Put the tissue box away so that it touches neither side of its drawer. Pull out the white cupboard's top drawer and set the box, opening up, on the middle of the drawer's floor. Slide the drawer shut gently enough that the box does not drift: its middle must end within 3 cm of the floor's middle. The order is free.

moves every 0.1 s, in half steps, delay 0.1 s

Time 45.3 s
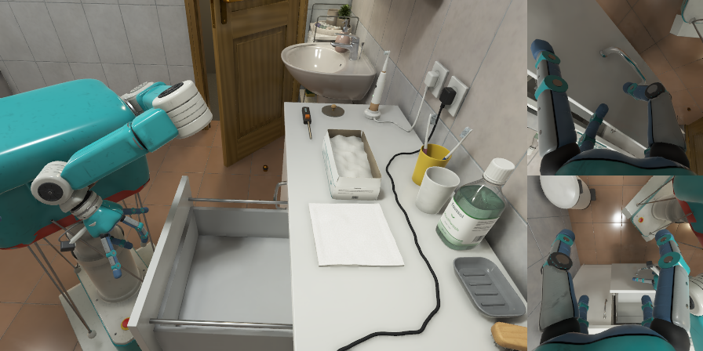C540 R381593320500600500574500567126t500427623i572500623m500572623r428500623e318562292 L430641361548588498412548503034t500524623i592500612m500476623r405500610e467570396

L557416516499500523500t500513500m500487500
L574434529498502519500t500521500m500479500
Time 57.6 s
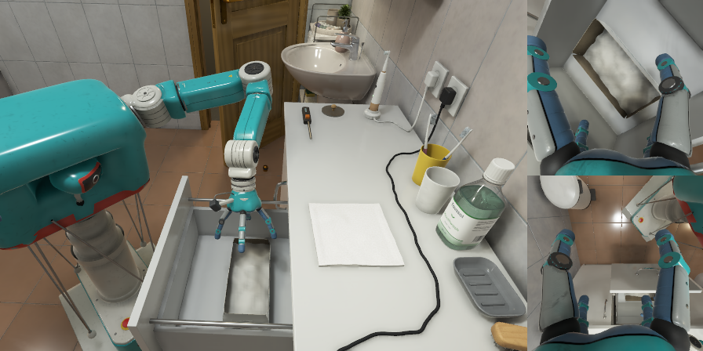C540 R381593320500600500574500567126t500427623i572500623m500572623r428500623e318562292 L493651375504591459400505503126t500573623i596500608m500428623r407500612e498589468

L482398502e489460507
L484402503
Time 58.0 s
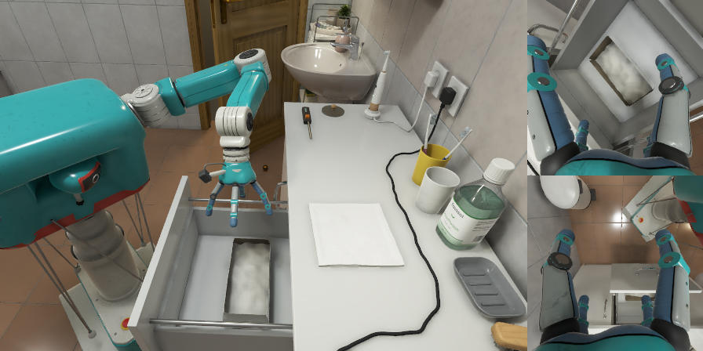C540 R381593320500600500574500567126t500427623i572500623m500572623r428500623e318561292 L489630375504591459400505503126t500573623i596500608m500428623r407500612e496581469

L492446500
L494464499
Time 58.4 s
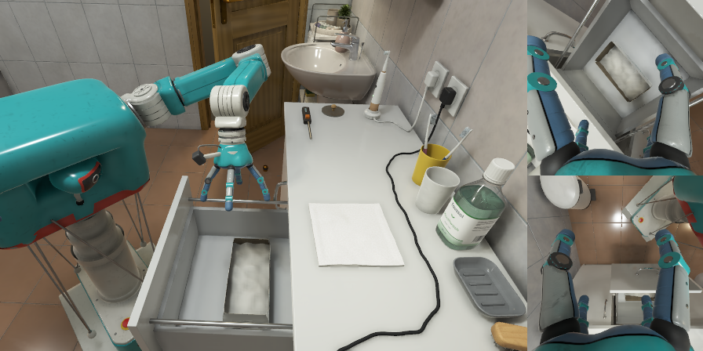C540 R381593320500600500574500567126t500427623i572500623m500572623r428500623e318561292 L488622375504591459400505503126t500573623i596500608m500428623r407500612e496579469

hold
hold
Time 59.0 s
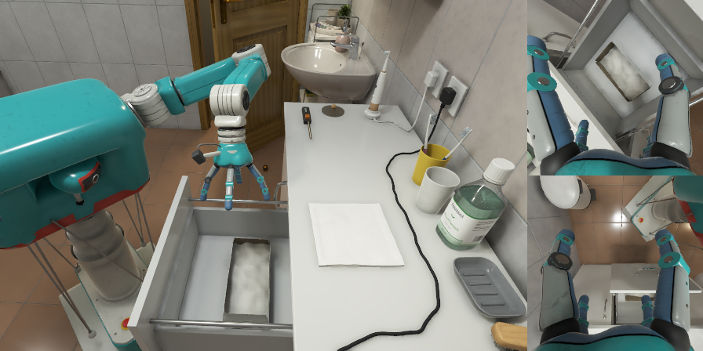C540 R381593320500600500574500567126t500427623i572500623m500572623r428500623e318561292 L488622375504591459400505503126t500573623i596500608m500428623r407500612e496579469

hold
hold
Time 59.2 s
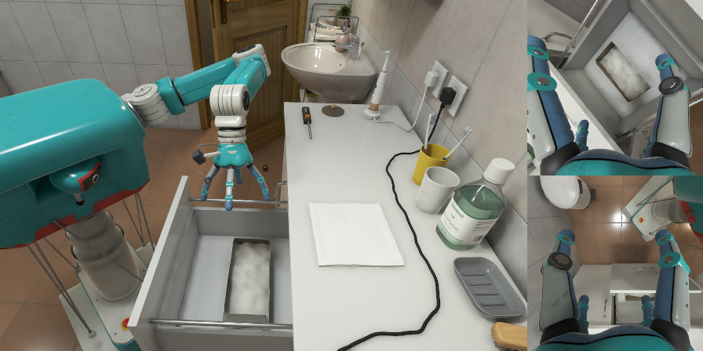C540 R381593320500600500574500567126t500427623i572500623m500572623r428500623e318561292 L488622375504591459400505503126t500573623i596500608m500428623r407500612e496579469

L487498499502500500500t500491500m500509500
L474500495505500497500t500487500m500512500
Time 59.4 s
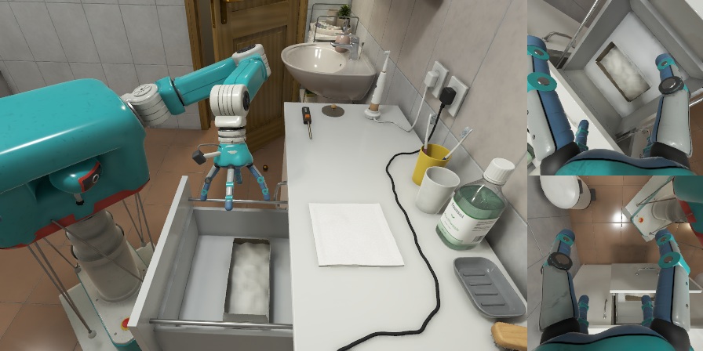C540 R381593320500600500574500567126t500427623i572500623m500572623r428500623e318561292 L488622375504591459400505503126t500571623i596500608m500430623r407500612e496579468

L459502489508498492500t500488500m500511500
L443504484510496492500t500492500m500511500
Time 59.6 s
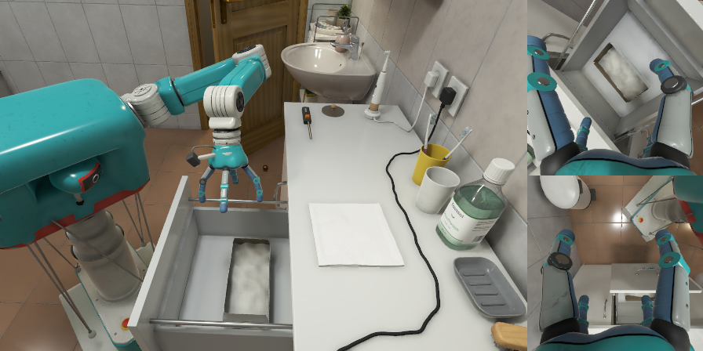C540 R381593320500600500574500567126t500427623i572500623m500572623r428500623e318561292 L483622373506592462400508503109t500561623i596500608m500439623r407500612e496578464

L424506480514496489500t500494500m500511500e498474425
L409506477517496486500t500495500m500511500
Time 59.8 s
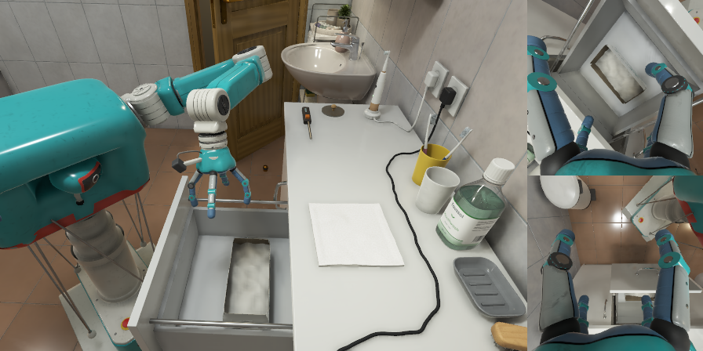C540 R381593320500600500574500567126t500427623i572500623m500572623r428500623e318562292 L476624371510594467401512502099t500557623i596500608m500444624r407500612e496576456

L400508475519496485500t500495500m500511500
L397510472521496485500t500494500m500511500
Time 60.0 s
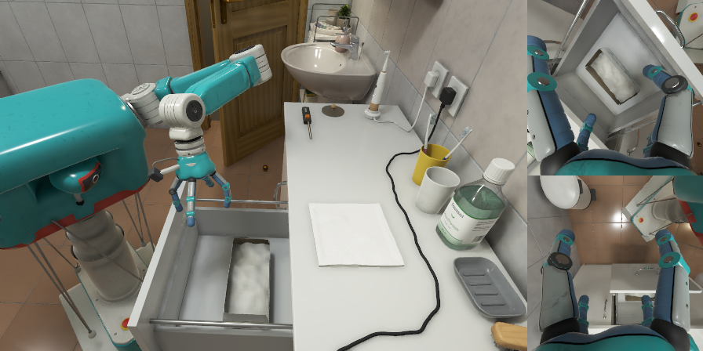C540 R381593320500600500574500567126t500427623i572500623m500572623r428500623e318561292 L465625368516595474401517501090t500554623i596500608m500451623r407500612e495572444

L397508472521496485500t500493500m500511500
L397510472521496485500t500492500m500512500
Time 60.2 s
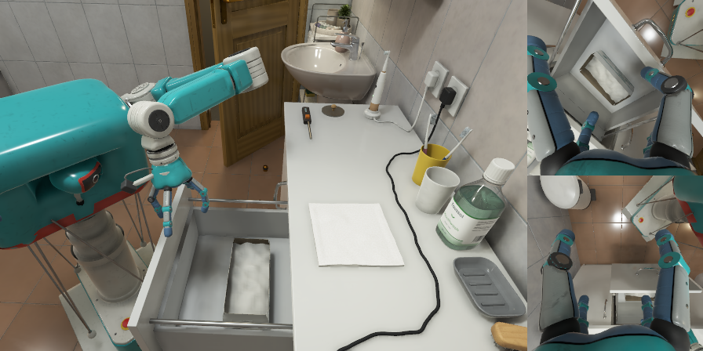C540 R381593320500600500574500567126t500427623i572500623m500572623r428500623e318561292 L454626365522596483403523501080t500550623i596500608m500457623r407500612e490569429

L400518473519496484500t500492500m500512500e427478375
L405530476519496484500t500492500m500512500e419486385
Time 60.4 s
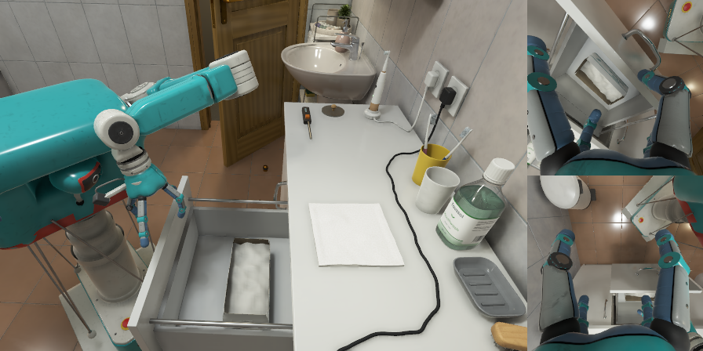C540 R381593320500600500574500567126t500427623i572500623m500572623r428500623e318562292 L443628362528595490404529502068t500545623i596500608m500464624r407500612e482567415

L429548483515496486500t500490500m500513500
L453566490510498488500t500488500m500513500
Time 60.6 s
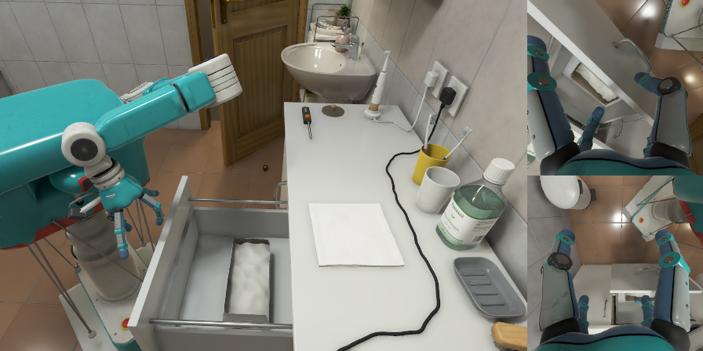C540 R381593320500600500574500567126t500427623i572500623m500572623r428500623e319562292 L435633360534594497406534502056t500540624i596500608m500471624r407500612e474567404

L479578497504500489500t500488500m500513500
L494582501500500492500t500487499m500512499
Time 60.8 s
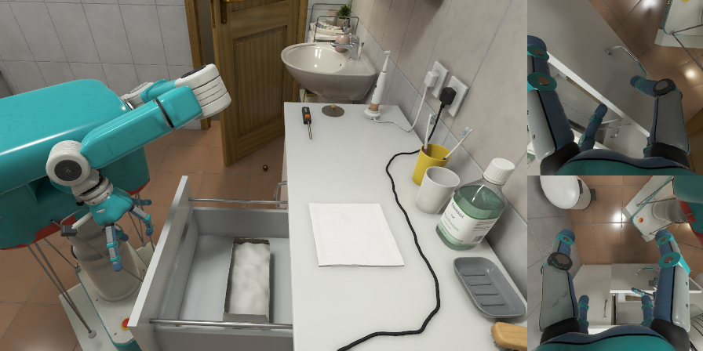C540 R381593320500600500574500567126t500427623i572500623m500572623r428500623e318562292 L432642360538592499408538503041t500532624i596500608m500478624r407500612e470571398

L505580505500500492500t500487499m500507499
L511572504501500494500t500487500m500505500
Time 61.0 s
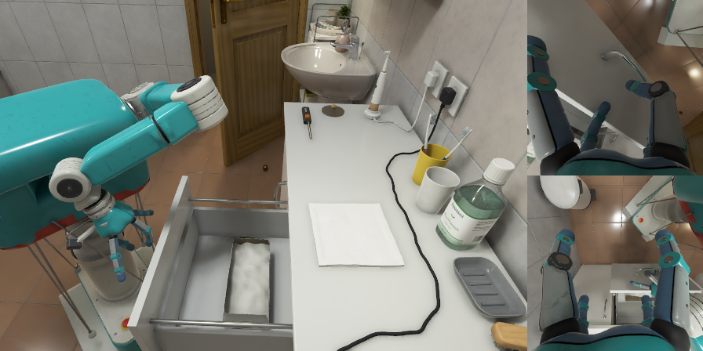C540 R381593320500600500574500567126t500427623i572500623m500572623r428500623e318562292 L433651360541591499409541503027t500524623i596500608m500484623r407500612e470576395

L519554502499500496500m500501500
L527536502499500496500t500494497i499500501m500514494r497500498
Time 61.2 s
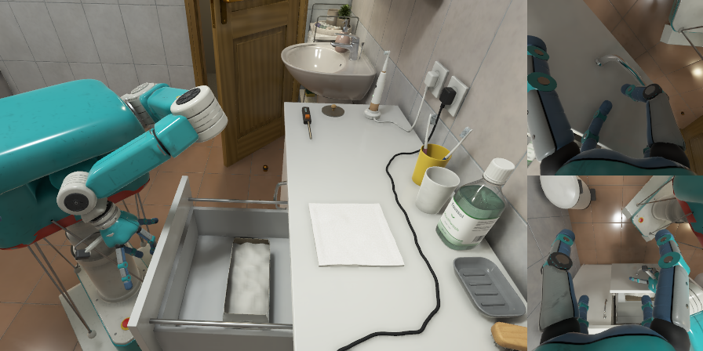C540 R381593320500600500574500567126t500427623i572500623m500572623r428500623e318562292 L435658360543590499410543503019t500517623i596500608m500485624r407500612e470580394

L535520502t500497500i501500500m500501500r496500497
L543512501t500493497i500500501m500508496r497500498
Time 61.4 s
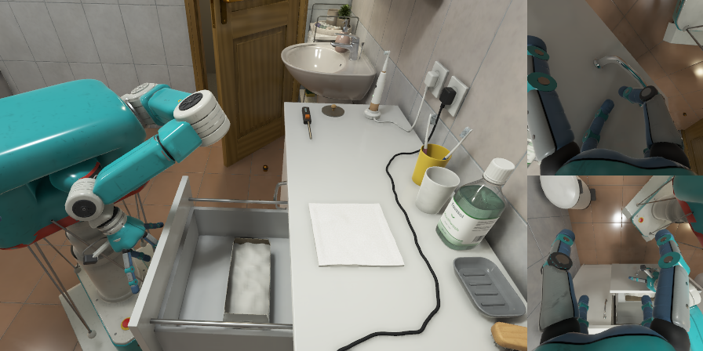C540 R381593320500600500574500567126t500427623i572500623m500572623r428500623e318562292 L438660361544590499410544503007t500515622i596500609m500494620r406500610e472582395

L547510500t500486494i497500503m500513491r501500501
L549508499500500500500t500500501i499500500m500493503r499500499e524498523
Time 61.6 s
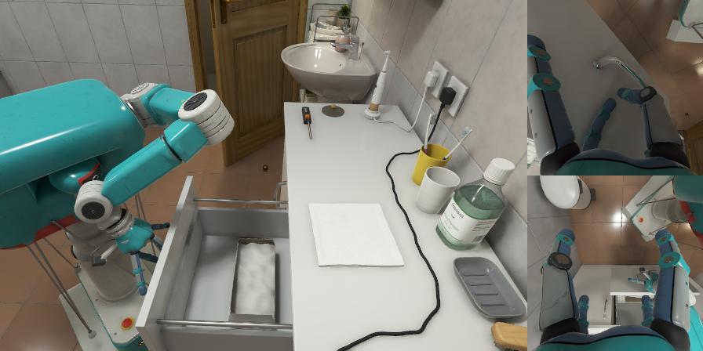C540 R381593320500600500574500567126t500427623i572500623m500572623r428500623e318562292 L443662360544590499410544503000t500509620i596500609m500497618r405500610e475582397

L553502498499500494500m500487506
L563498498499500486500i503500497m500483507
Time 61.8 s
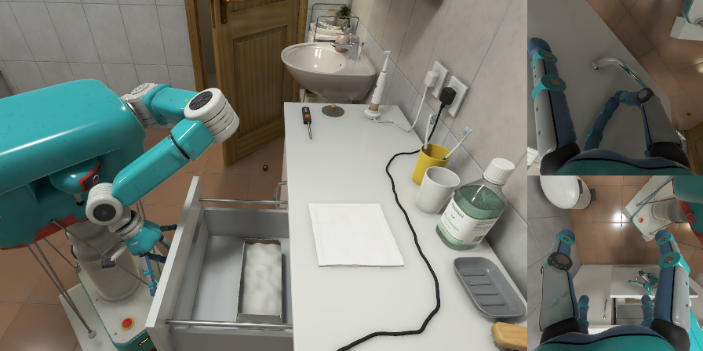C540 R381593320500600500574500567126t500427623i572500623m500572623r428500623e318562292 L448662360546589499411546503003t500511622i593500611m500495620r405500610e476581399

L575498498499500478500m500485505
L585496497498500474500i503500497m500487504
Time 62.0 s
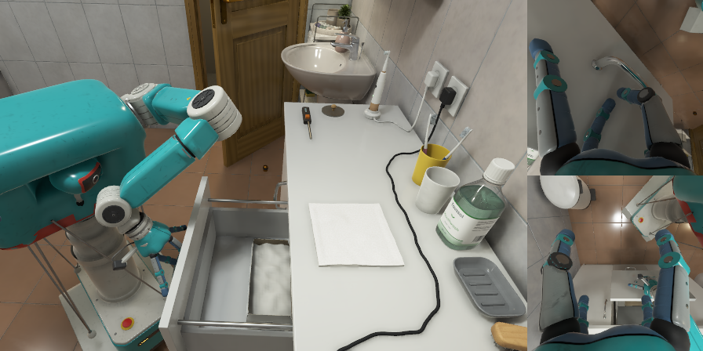C540 R381593320500600500574500567126t500427623i572500623m500572623r428500623e318562292 L456663360553585498415553503010t500513623i593500611m500490622r405500610e477581400

L590496498498500472500i503500497r498500498
L592494498498498472500m500487504
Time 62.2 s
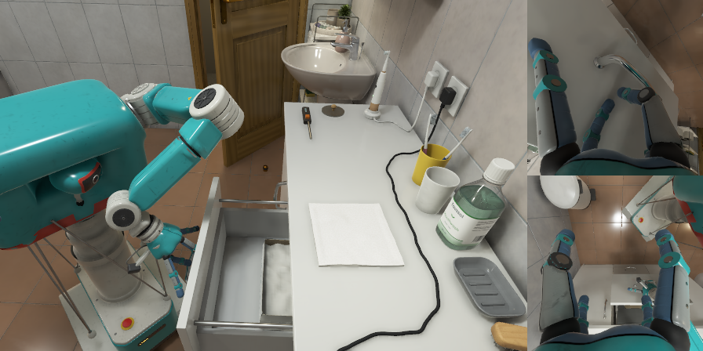C540 R381593320500600500574500567126t500427623i572500623m500572623r428500623e318562292 L465663360561579498421561503011t500513623i593500611m500489622r405500610e479581402

L592496498498498472500
L592496498498500472500
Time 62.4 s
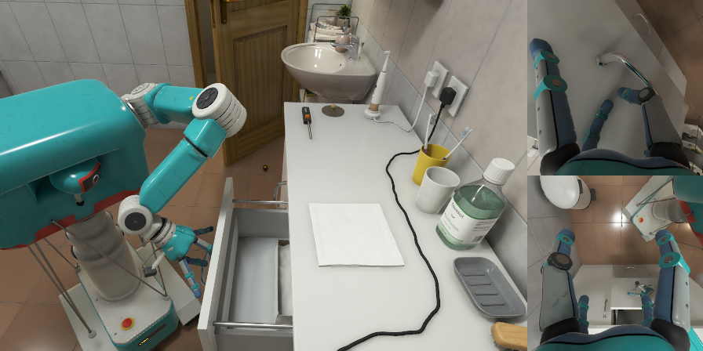C540 R381593320500600500574500567126t500427623i572500623m500572623r428500623e318562292 L478663359571570497430571502014t500513623i593500611m500486623r405500610e480581403

L590496498500500473500m500490503
L590496498499498476500
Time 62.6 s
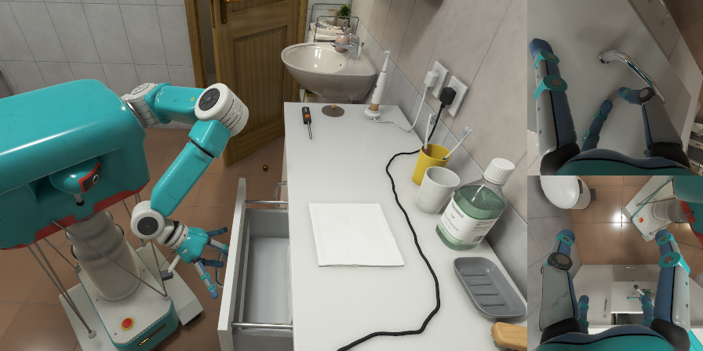C540 R381593320500600500574500567126t500427623i572500623m500572623r428500623e318562292 L485663359576565497435576502015t500513623i593500611m500485624r405500610e481582404

L592496498498500482500
L594494500499500488500m500491503
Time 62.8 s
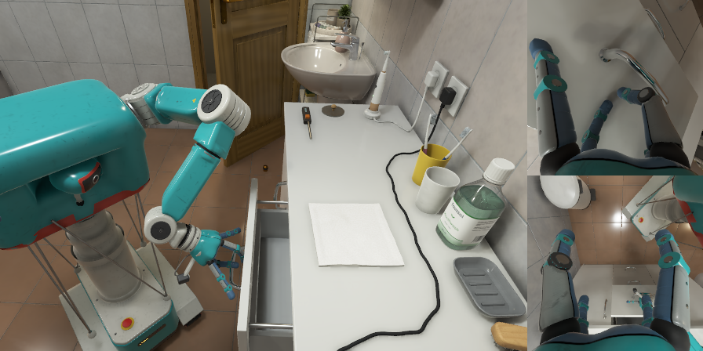C540 R381593320500600500574500567126t500427623i572500623m500572623r428500623e318562292 L494663359580560497440580502014t500514623i593500612m500486623r405500610e483583406

L590494498m500491503
L584494500
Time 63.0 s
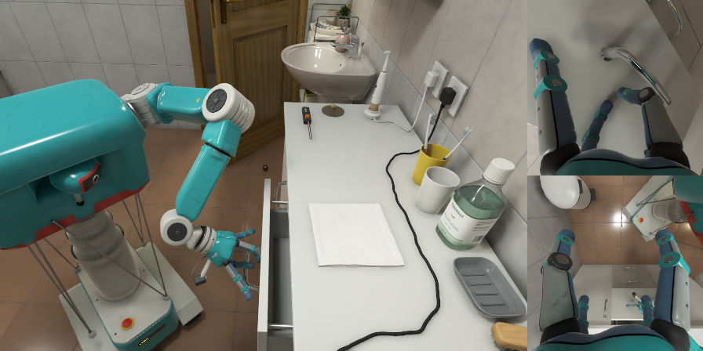C540 R381593320500600500574500567126t500427623i572500623m500572623r428500623e318562292 L504663359582558497442582502014t500514623i593500611m500486623r405500610e485583409

L569494499
L555494500m500492503
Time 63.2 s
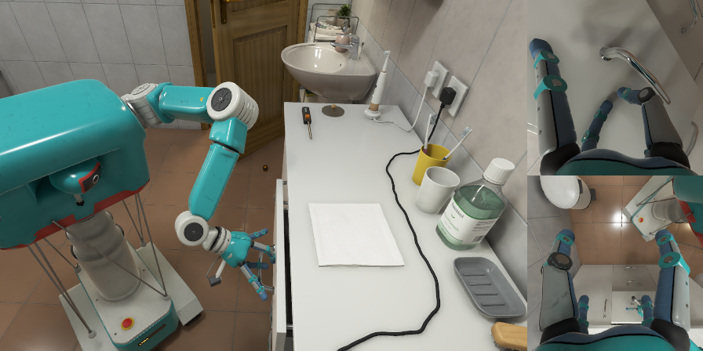C540 R381593320500600500574500567126t500427623i572500623m500572623r428500623e318562292 L511663358582558497442582502015t500514623i593500612m500485623r405500610e487583411

L541494499
L533494501m500494503
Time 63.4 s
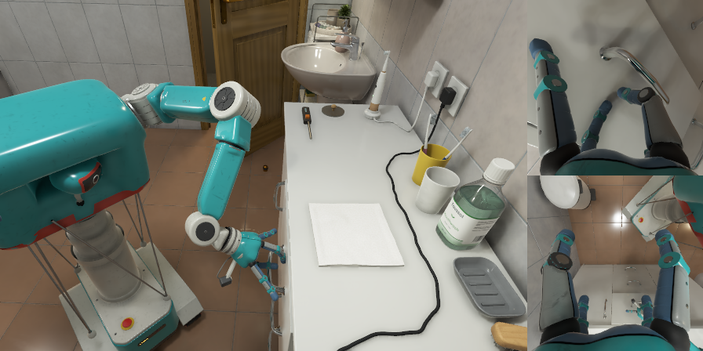C540 R381593320500600500574500567126t500427623i572500623m500572623r428500623e318562292 L516662358582558497442582502016t500514623i593500611m500484624r405500610e488584413

L525496501
L521498502m500497502
